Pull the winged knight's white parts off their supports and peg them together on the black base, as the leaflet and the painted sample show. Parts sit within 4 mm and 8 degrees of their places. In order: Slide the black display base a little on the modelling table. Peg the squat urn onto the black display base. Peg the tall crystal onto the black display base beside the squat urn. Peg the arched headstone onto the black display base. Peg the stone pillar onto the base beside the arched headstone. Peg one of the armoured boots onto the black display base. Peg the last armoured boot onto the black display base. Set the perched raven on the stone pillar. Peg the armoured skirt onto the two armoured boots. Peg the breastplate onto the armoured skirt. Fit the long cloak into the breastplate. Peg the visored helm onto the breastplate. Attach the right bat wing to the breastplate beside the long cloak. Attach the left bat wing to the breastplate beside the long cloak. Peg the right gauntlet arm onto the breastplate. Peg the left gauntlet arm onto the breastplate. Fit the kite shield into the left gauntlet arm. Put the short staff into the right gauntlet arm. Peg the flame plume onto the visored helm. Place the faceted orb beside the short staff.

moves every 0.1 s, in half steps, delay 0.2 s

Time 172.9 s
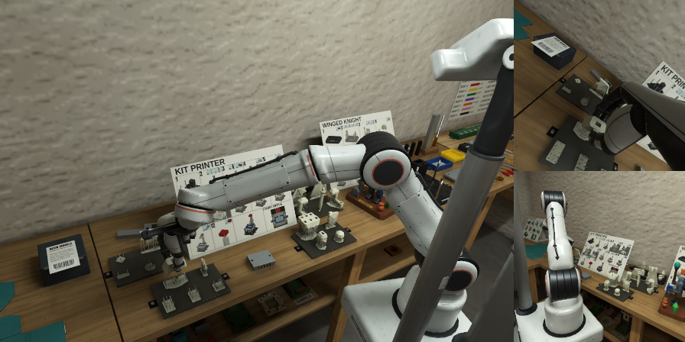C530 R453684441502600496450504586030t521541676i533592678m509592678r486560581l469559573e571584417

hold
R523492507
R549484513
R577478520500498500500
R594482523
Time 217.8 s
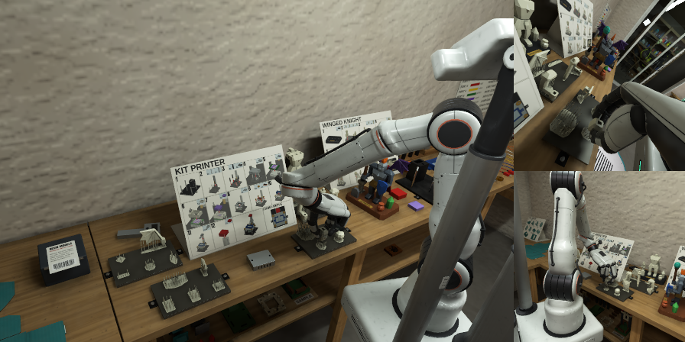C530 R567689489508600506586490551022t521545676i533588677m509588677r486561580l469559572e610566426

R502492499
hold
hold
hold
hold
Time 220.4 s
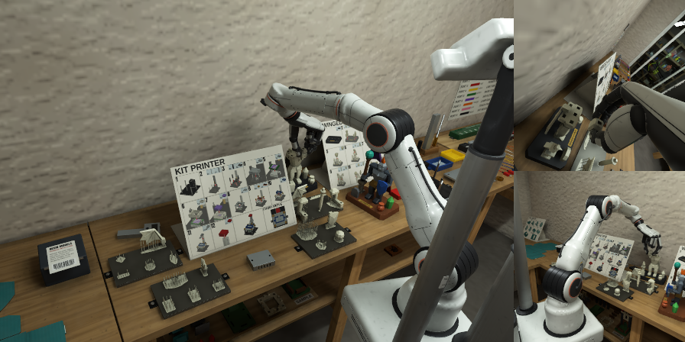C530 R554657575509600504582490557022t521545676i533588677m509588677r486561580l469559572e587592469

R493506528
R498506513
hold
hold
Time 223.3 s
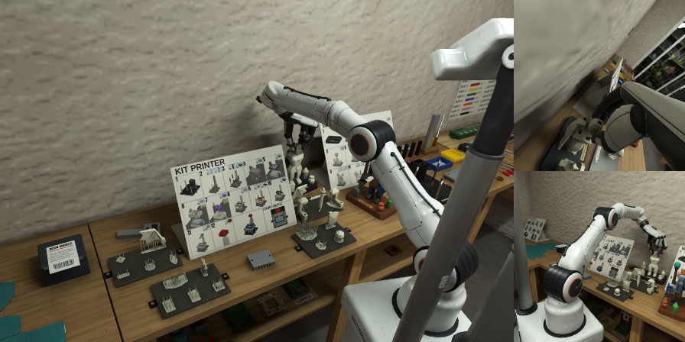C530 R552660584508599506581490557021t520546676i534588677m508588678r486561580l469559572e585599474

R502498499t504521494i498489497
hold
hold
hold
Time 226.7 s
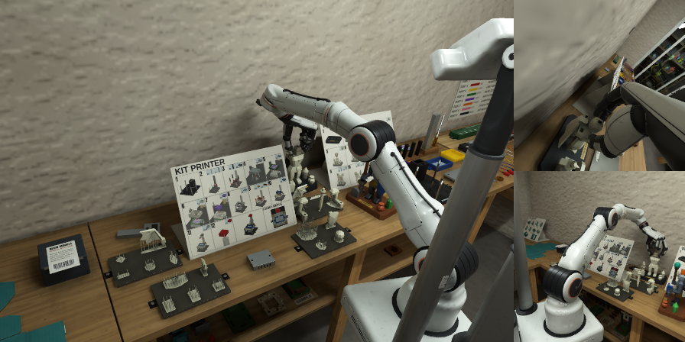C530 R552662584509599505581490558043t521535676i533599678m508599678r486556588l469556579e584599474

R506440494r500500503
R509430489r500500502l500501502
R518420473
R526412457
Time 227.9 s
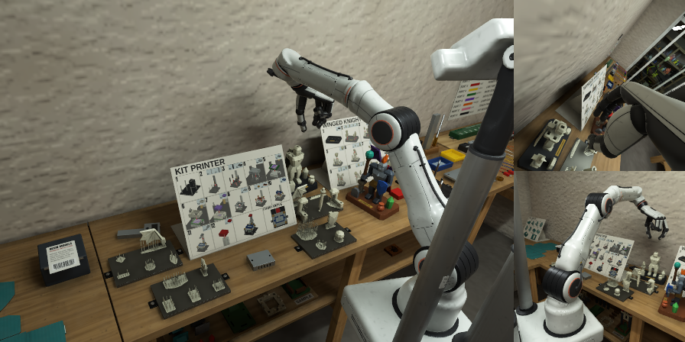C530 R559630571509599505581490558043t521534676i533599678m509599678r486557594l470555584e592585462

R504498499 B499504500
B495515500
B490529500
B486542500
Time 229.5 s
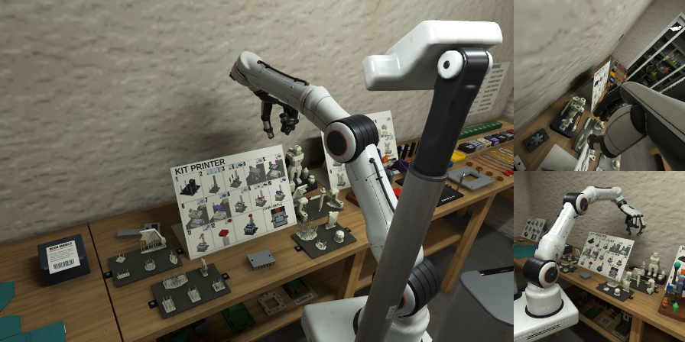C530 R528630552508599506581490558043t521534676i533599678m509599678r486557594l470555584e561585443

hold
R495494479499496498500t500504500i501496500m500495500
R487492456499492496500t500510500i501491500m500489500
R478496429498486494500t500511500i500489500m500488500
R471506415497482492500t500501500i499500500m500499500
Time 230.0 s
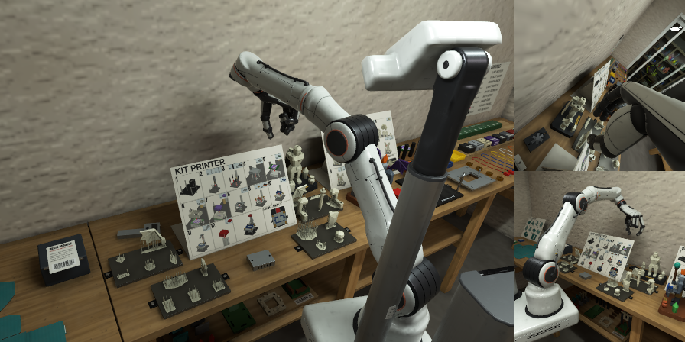C530 R526629547510599505579489560034t522539676i534594678m509593678r486557594l470555584e561582440

R462512407497478491500t500507498i499497499m499496498r500500497l501500498
R454516408496476489500t500502500i500496500m500498500r499500500l501500500
R444518411494472487500i501497500r500500501
R438518418493472485500t500500501i500497501
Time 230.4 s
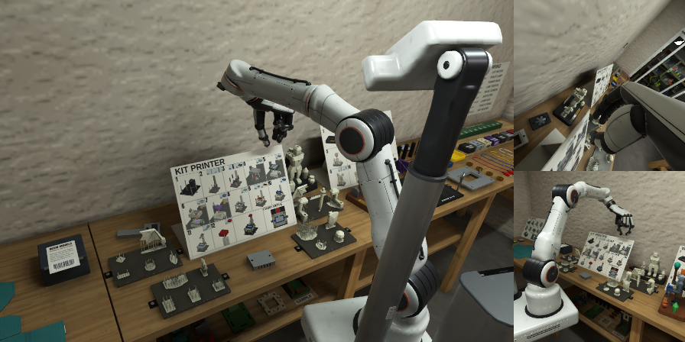C530 R518632529516599506568485572019t522547675i533588677m509586677r486557593l470555583e565574427

R433518421493470485500t500506498i499498499m500496498r500500499l500500499
R429520427494470487500t500501500i500499500m500499500r499500500l500500501
R424520433492470488500t500504499i500498499m499498499r500500499l501500500
R421520436492468488500t501509498i500495499m499496499r500501496l500501497
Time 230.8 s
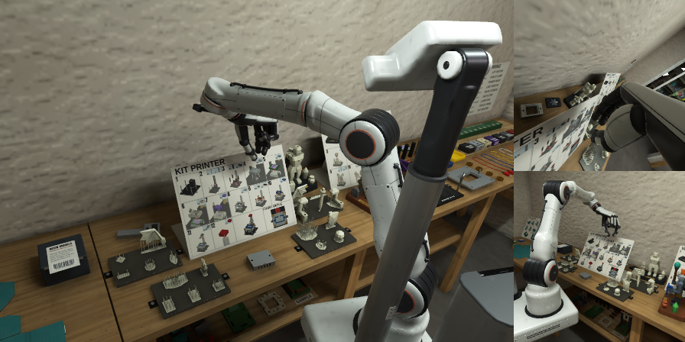C530 R503636512526596507548481586014t522550675i533585677m509584677r486557593l470555584e562573420

R422520438494468487500t500498501i500500501m500501501r501500500l500500501
R424520439494468487500t500499500i500501500m501500500r500500501l500500501
R422520440494468487500t499493502i500503501m500504501
R423520442494468487500r500500501
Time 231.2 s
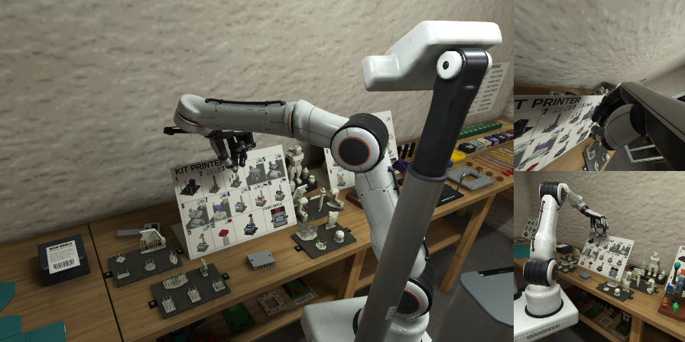C530 R488640500533594509527481594011t522552675i533584678m509583677r486557592l470556584e555576416

R419520443494468487500m500502501
R416520446494468487500
R414518451494468487500l500500501
R411518456494468487500
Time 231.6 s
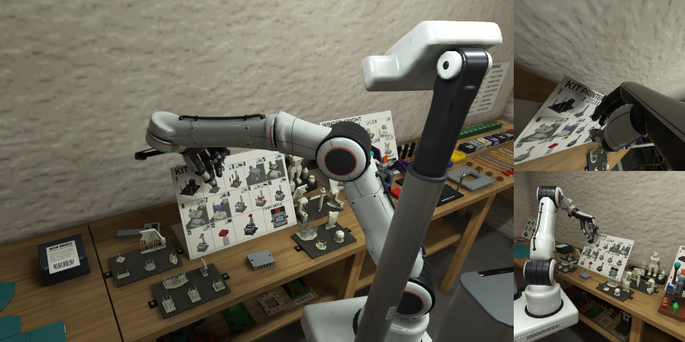C530 R471645487541590514501484599017t521547677i533586678m509586678r486557594l470556584e545581413

R405518463494468489500
R401518468494470489500
R401524475494470489500l501500500
R407536481495472491500
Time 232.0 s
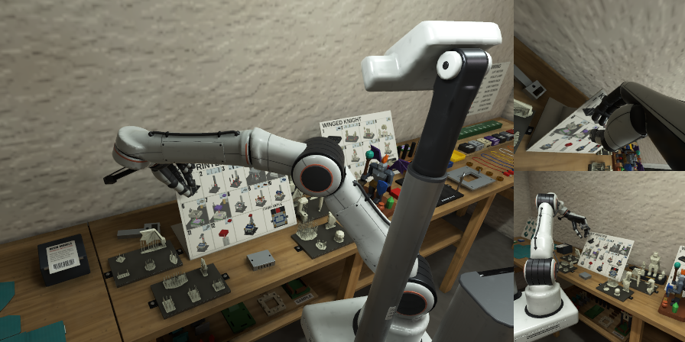C530 R451649478547586521477489597018t521547677i533586678m509586678r486557594l469556585e532592411

R421556487495474491500
R441574493496476493500
R463576498496480495500
R483568499497486497500
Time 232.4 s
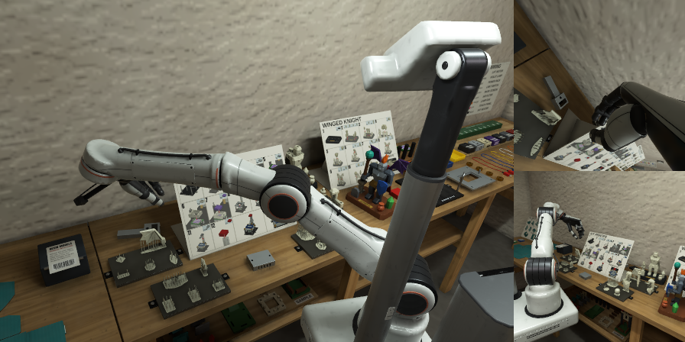C530 R432658474550582528457496590018t521547677i533586678m509586678r486557594l470556585e519609411

R494550500500492500500
R500534500501496502500
R503514501499498503500
R503502501
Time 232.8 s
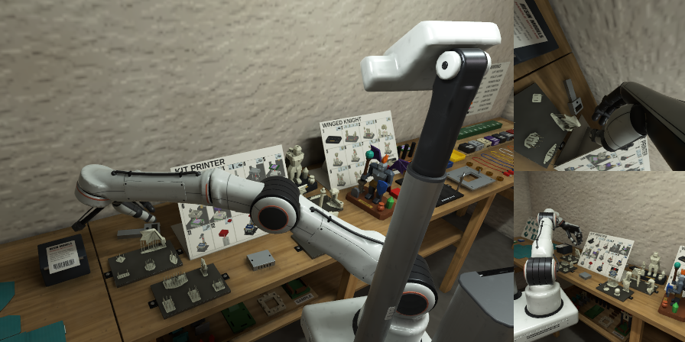C530 R428672474551580531449499586018t521547677i533586678m509586678r486557594l470556585e518611411

hold
hold
hold
hold
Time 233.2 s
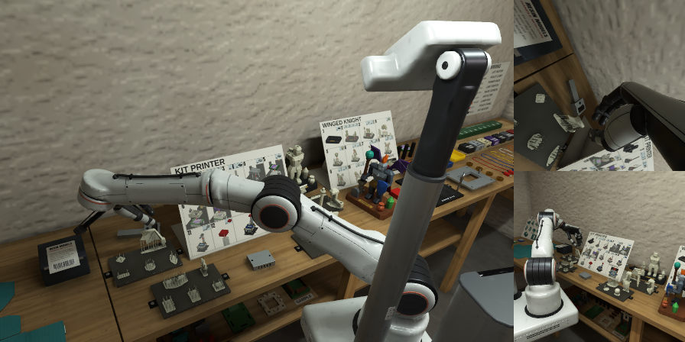C530 R428673474550581531448499586018t521547677i533586678m509586678r486557594l470556585e518610411

R503498501
hold
R503498501
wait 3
R504512499
R504530499
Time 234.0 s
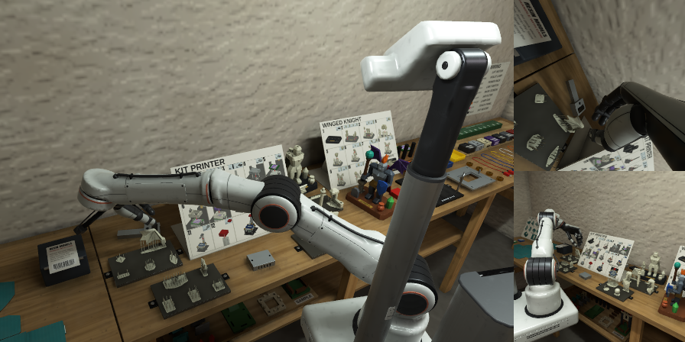C530 R427673475550581531448499586018t521547677i533586678m509586678r486557594l470556585e518610411

R502546499
R502552499
R502554499
R504552499
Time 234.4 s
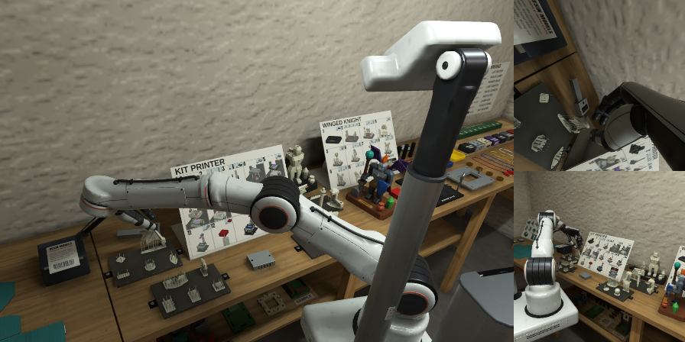C530 R427682474550581531448499586018t521547677i533586678m509586678r486557594l470556585e517612411

R502544499
R502532499
R502516499
hold
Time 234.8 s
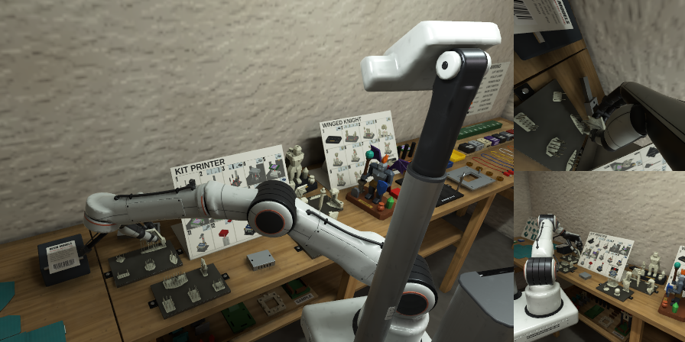C530 R427692474550581531448499586018t521547677i533586678m509586678r486557594l470556585e516615411

hold
hold
Rt500503500i500497500m500497500
Rt500505500i500495500m500494500
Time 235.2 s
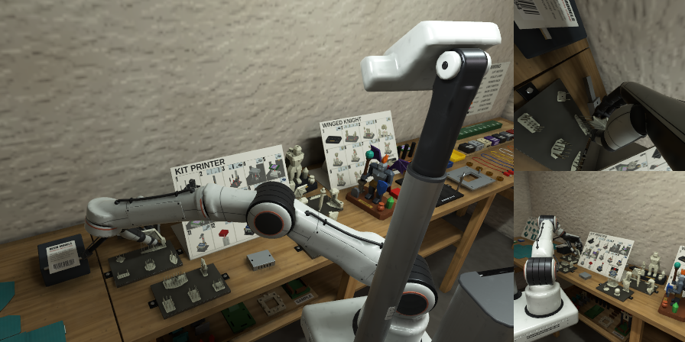C530 R427693474550581531448499586018t521547677i533585678m509586678r486557594l470556585e516615411

Rt500505500i500495500
Rt500505500i500494500m500494500
Rt500500499i500494500m500494500
Rt500499500i500494500m500499500
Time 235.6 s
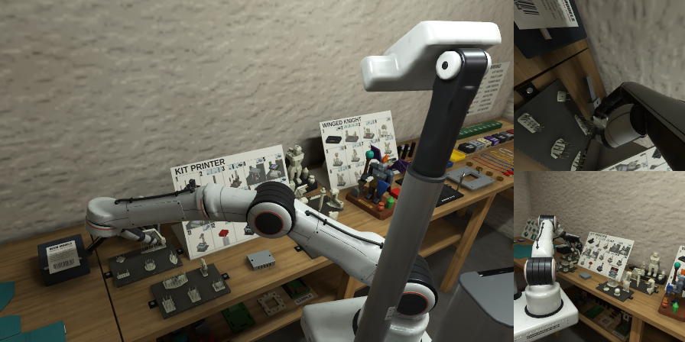C530 R427693474550581531448499586007t521552677i533580678m509580679r486557594l470556585e516615411

Rt501507498i500498499m499496498l500500499
Rt502519495i498494497m499492495r500500496l500500497
Rt503528490i497490495m499487493l501500496
Rt503529489i497488495m499486493r500500496l501501496
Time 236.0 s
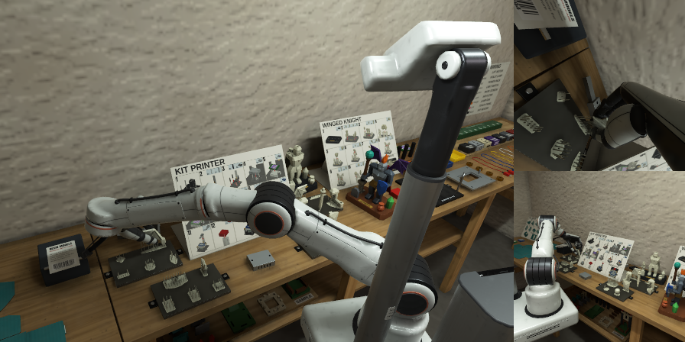C530 R428693474550581531448499586003t522553676i533576678m509578678r486557592l470556583e516615411

Ri498487495m499485493r500500496l501501496
Ri498491496m499485492r499500496
Rr499501496l500501497
Ri498492497r500501496l500501497
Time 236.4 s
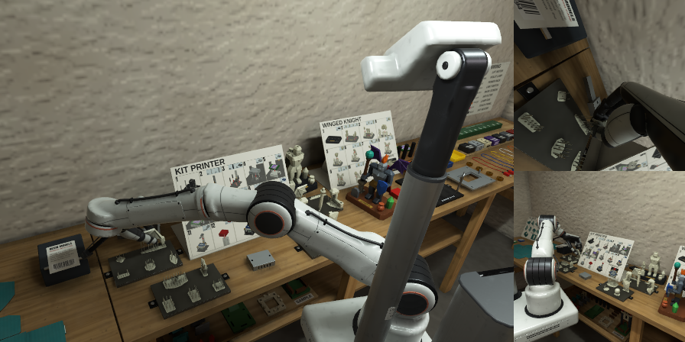C530 R428693474550581531448499586000t521554676i533573677m509578678r486557587l470557579e516615411

hold
R502494499r500501496l500501497
R502476499
R502454499
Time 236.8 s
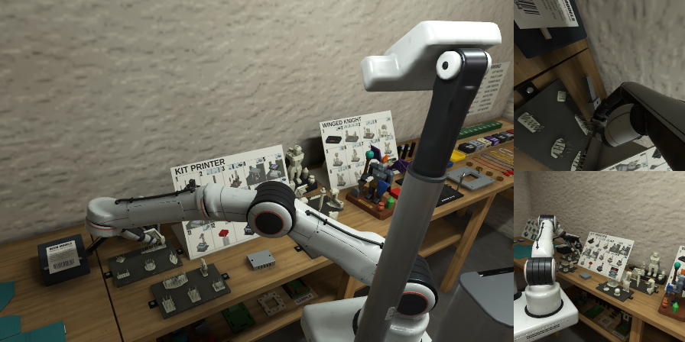C530 R428693474550581531448499586000t522554676i533573677m509578678r486558583l470558575e516614411

R500426500t501527489m499484492r499502498l500501498
R500412500
R504428499i498489495r499502499
R504446499
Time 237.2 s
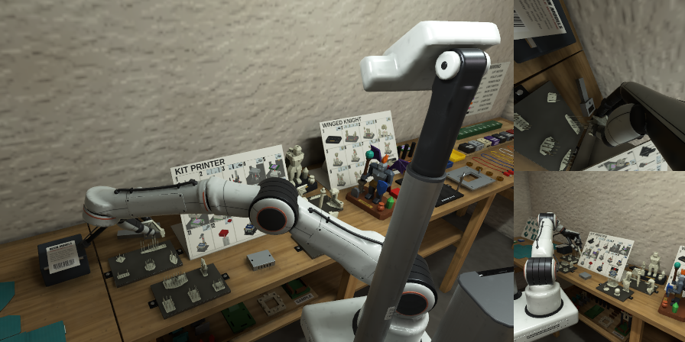C530 R427678474549581531448499585000t522557675i533575678m510576677r486560580l469560572e518611411

R504466499t500521492i498490496m498489495r500502499
Rt499515495i498493498m498491496
Rt500517494i498492497m498490495
Rt499516495i498492497m499491496
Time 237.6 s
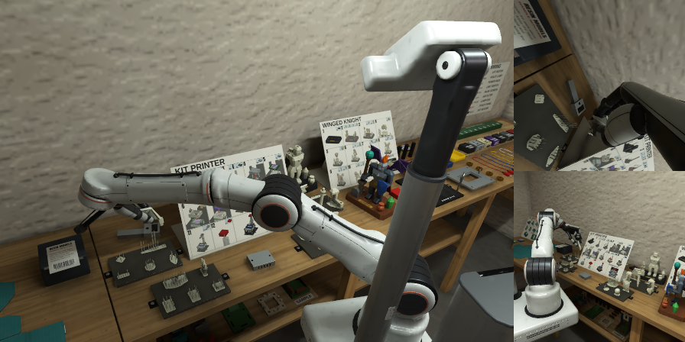C530 R428673474550581531448499586000t522557676i534575678m509576678r486561579l469560572e519610411

R502494499t500516494
R502474499
R504448501
R510418503501498502500
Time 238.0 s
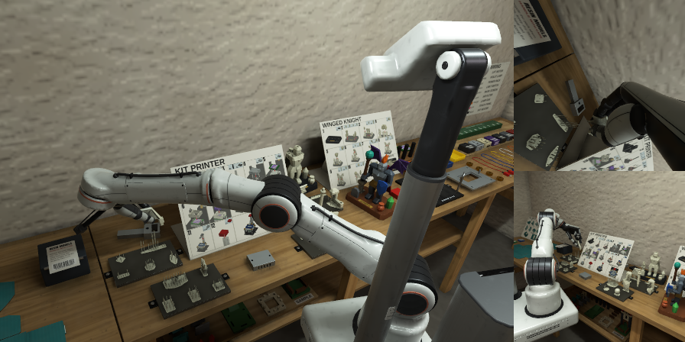C530 R427671474550581531448499586000t522557676i533575678m509576678r486562579l469560572e519610411

R513400508
R523394518
R533398529500500500500t499517494m499491495
R545406540501500502500t499516494
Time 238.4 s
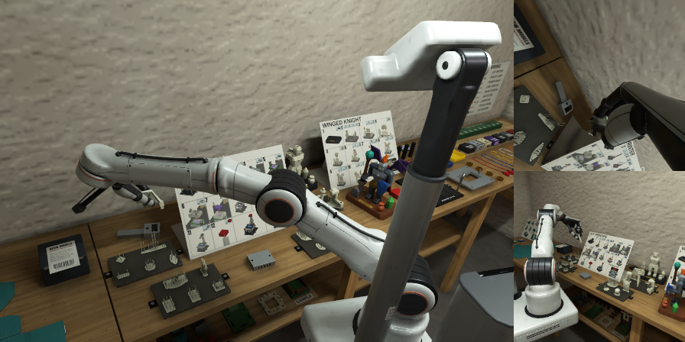C530 R430652477549581532447498585000t522557676i533575678m509576678r486562579l469560572e522605411

R554414547501498502500
R564428557t499517493
R570438563t499520492i498491496m499490495
R573446566501500502500t500523491i497489495m499489494
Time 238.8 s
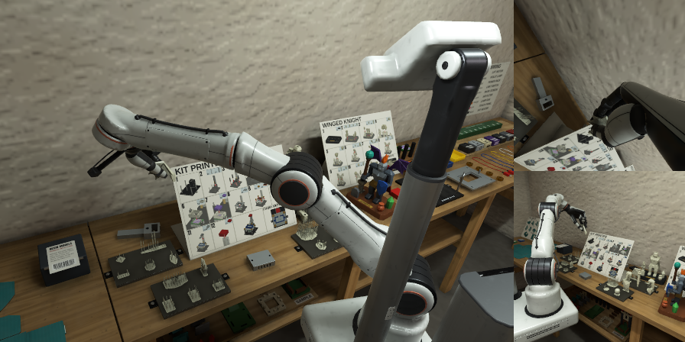C530 R443632489548582533447497585000t522557676i533575678m509576677r486562579l469560572e531594415

R576448567501498502500t500524490m499488493
R576452569501498502500
R576452569m499488494
R576454569501498502500
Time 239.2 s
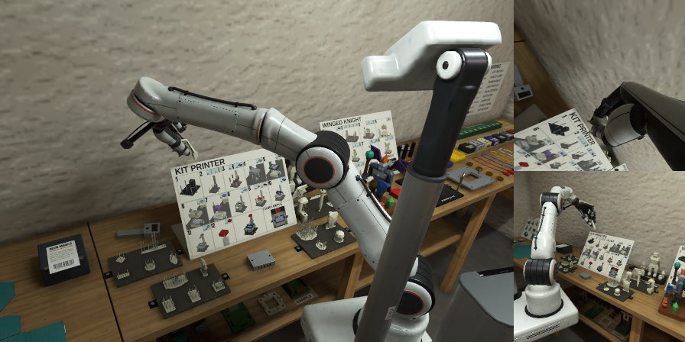C530 R456623502547582533446497584000t522557675i533575677m509576677r486562579l469560572e544583418

R576456567
R580464572503498501500
R580474574503498503500
R580488574
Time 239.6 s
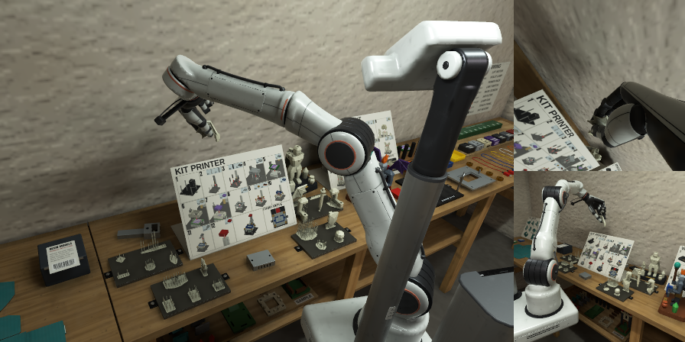C530 R472614518545582534445496583000t522557675i533575677m510576677r486562579l469560572e555577421

R580500574
R580516574501498502500
R580528572
R576540567503498503500
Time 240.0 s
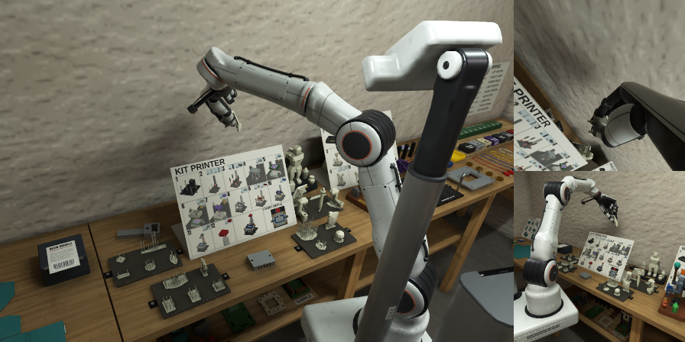C530 R492615536544583534444495583000t522557675i533575677m510576677r486562579l469560572e564573423

R573548566503498503500
R572552562
R572554564501498502500t499523491
R571554565
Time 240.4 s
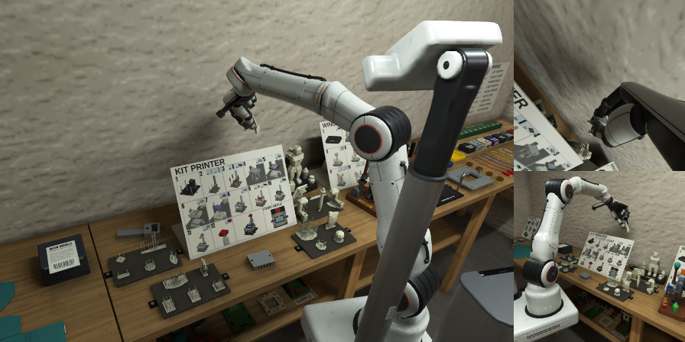C530 R505625549542583535443494582000t522557675i533575677m510576677r486562579l469560572e571572425

R571554565503498503500
R571556565
R570556563
R567558562501498502500
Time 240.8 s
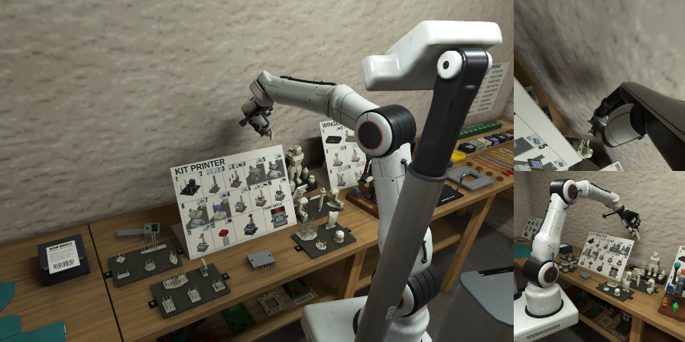C530 R520637564541584536442493581000t522557675i533575677m510576677r486562579l469560572e574573430

R565558560
R557554550503498501500
R545548540
R530536526
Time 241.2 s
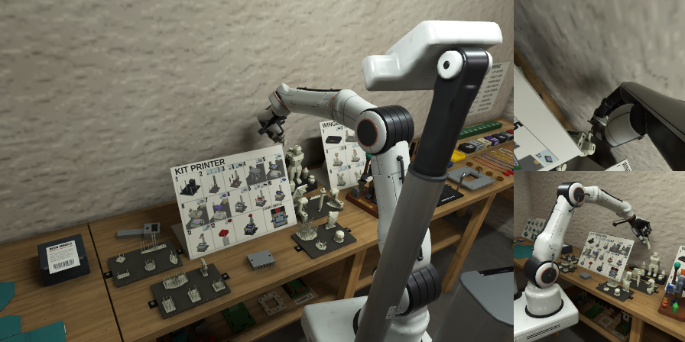C530 R535651578540584537441493581000t522557675i533575677m510576677r486562579l469560572e576575438

R515526514t498520492i499490496m498489494
R506512504t498522492
R502502499t497515495i499493498m499492496
Ri498494498
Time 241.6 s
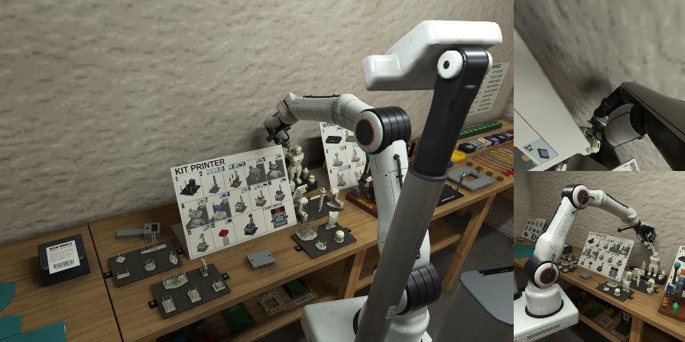C530 R538656581540584537441492581000t521557676i534575677m508576677r486562579l469560572e576577441

hold
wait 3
R501496497
hold
R501498497
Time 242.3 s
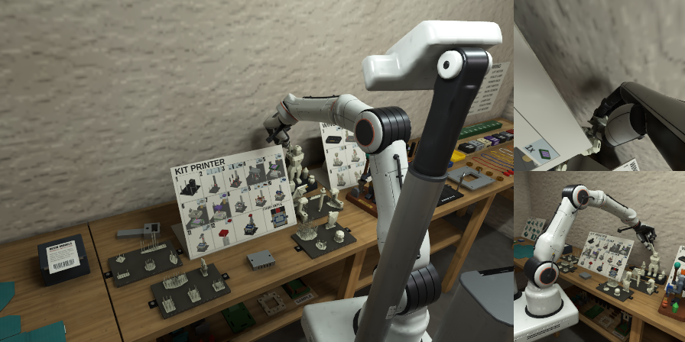C530 R537656581540584537441492581000t521557676i533575678m509576677r486562579l469560572e576577441

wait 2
R501502497498500501500
R501504497498502501500
R502504499
R500504500
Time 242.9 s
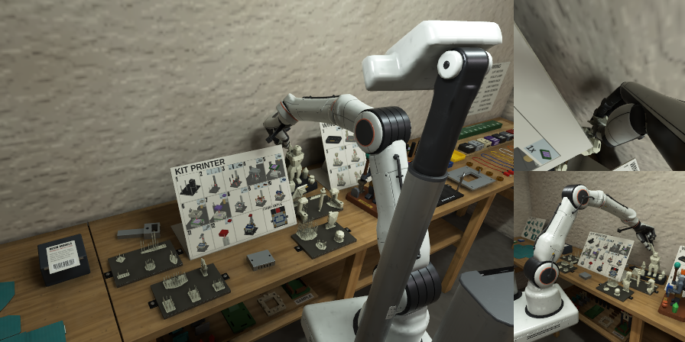C530 R537656581540584537441493581000t521557676i533575678m509576677r486562579l469560572e576577441

hold
R500502500
R503500501
R504500501
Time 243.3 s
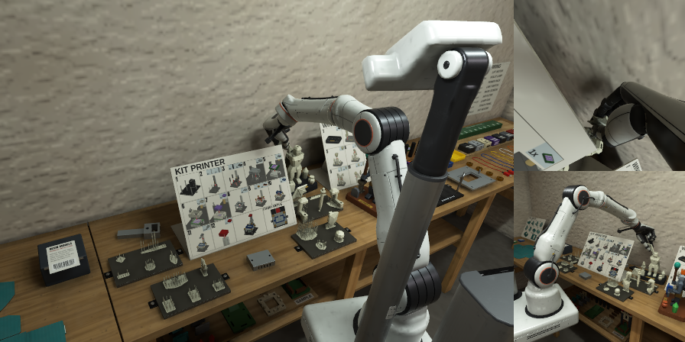C530 R537657581540584536442493581000t521557676i533575678m509576677r486562579l469560572e576578442

R508500497
R506500494
R504500494
R500498494
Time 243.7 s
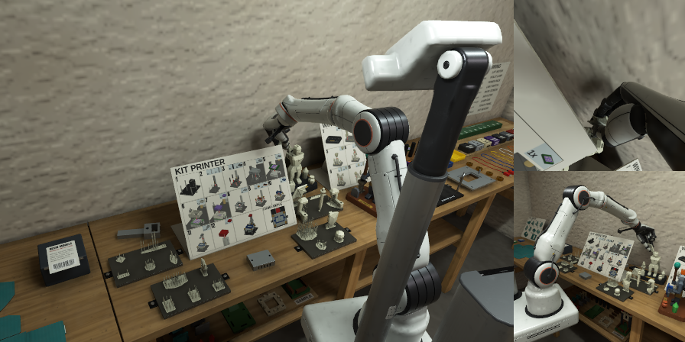C530 R538658581540584536442493581000t521557676i533575678m509576677r486562579l469560572e576578441

R498498494
R497498497
R498498501
R499498503
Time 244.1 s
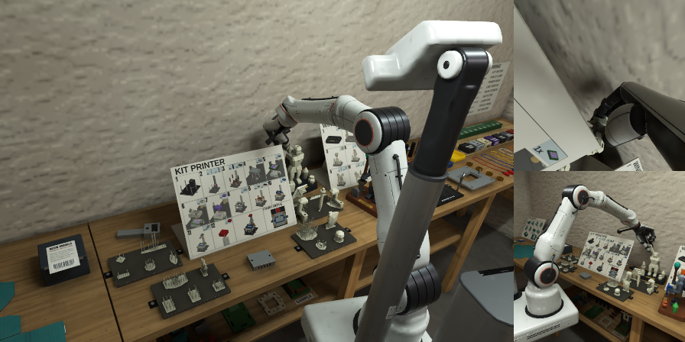C530 R537658580540584536442493581000t521557676i533575678m509576677r486562579l469560572e576577441

R501498504
hold
R506500498
R505500496
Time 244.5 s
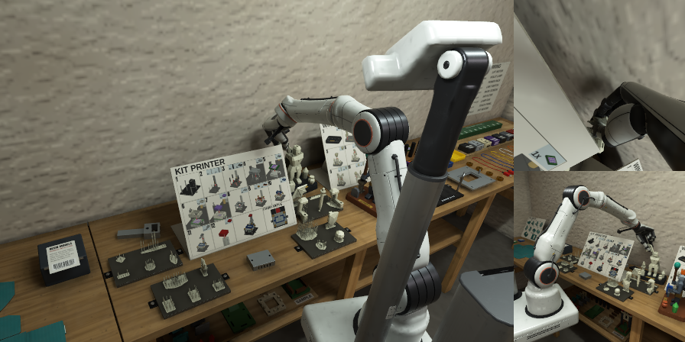C530 R537658581540584536442493581000t521557676i533575678m509576677r486562579l469560572e576578442

R503500497
hold
hold
R501504497t497515494i499492497
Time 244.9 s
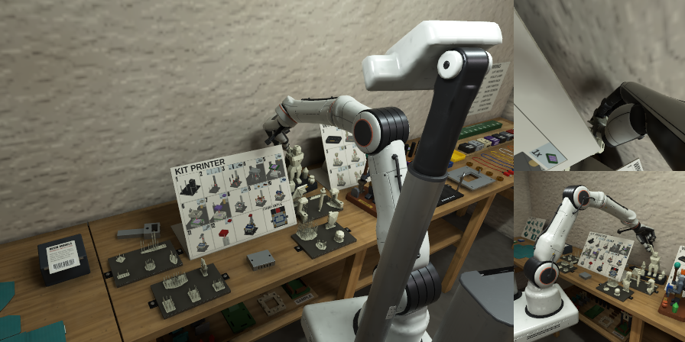C530 R537659581540584536442493581000t521557676i533575678m509576677r486562579l469560572e576578442

R501508497
R501510497
R501508497
hold
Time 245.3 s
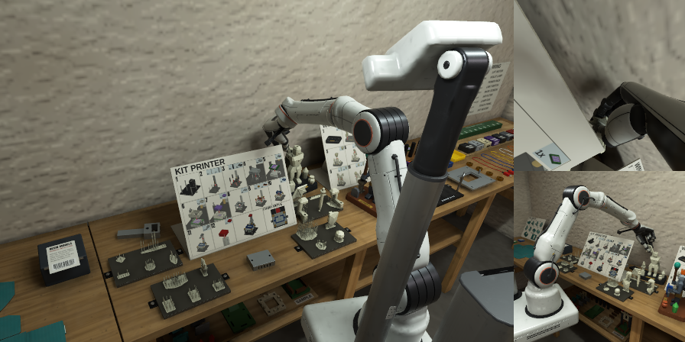C530 R537660581540584536442493581000t521557676i534575677m509576677r486562579l469560572e576578442

R502502499
Rt498518493
Rt498521492i498491496m499490495
Rt499519493i498492496m499491495
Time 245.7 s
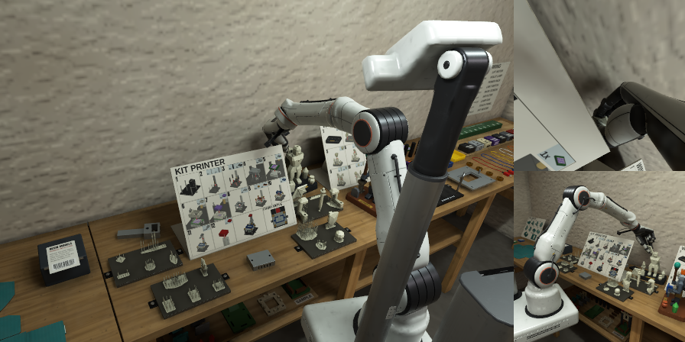C530 R537661581540584536442493581000t521557676i534575677m509576677r486562579l469560572e575578442

R503498497t499507498i499497499m500496499
R501498497t500499500i500501500m500501500
Rt500498500i500501500m500501500
Rt500498500i500502500m500502500
